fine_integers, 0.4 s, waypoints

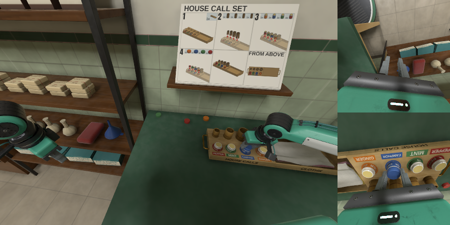R 451 -440 890, 26 -4 -96, 19 98 1, 37. L 438 339 1000, 13 -1 -99, 59 81 7, 24. Base. Head -8 40. Camera 138 -12 1415, 76 -11 -64, -14 -99 0
45099,-44044,89044,2797,28627,-249,3683,43837,33887,100002,9347,28634,441,2377,0,0,0,-1389,6978

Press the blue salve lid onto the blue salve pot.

45099,-44044,88644,2795,28611,-252,2700,43781,33903,99992,9348,28635,437,2377,-1,-1,5,-1393,6974
